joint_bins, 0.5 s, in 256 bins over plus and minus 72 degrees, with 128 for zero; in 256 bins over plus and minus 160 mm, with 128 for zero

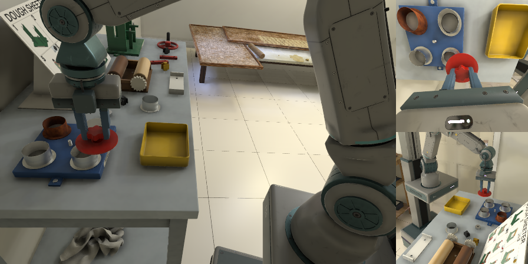R joints 26 27 34 94 -16 64 -101, 578 -9 114, 1 0 -100, -92 -39 -1, 30. Torso joints 402. Base. Camera 323 329 438, 10 -79 -61, -97 -21 11

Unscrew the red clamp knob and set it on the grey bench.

117 115 115 158 137 106 202 1 128 128 128 128
